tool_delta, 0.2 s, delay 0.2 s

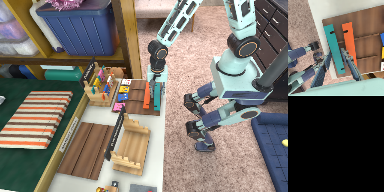R 32 612 513, -1 100 0, -100 -1 7, 40. Base. Camera 642, -5 77 63, 100 7 0

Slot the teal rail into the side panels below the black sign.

R500500500500500500479 B500500500
